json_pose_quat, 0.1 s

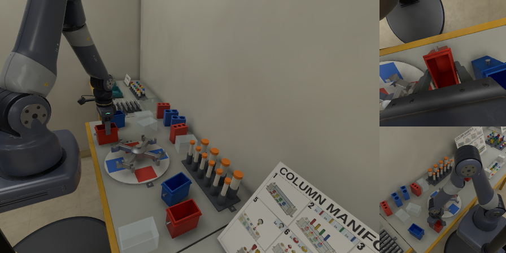R 296 213 871, -1 0 -100, -6 100 0, 59. Base. Camera 195 -583 1363, 50 70 -50, 85 -50 15
{"arm": {"position": [0.296, 0.213, 0.871], "rotation": [0.003, 0.030, -1.000, 0.001], "gripper": 0.059}, "base": [0.000, 0.000, 0.000]}

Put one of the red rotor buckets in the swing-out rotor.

{"arm": {"position": [0.296, 0.213, 0.904], "rotation": [0.002, 0.031, -1.000, 0.001], "gripper": 0.053}}
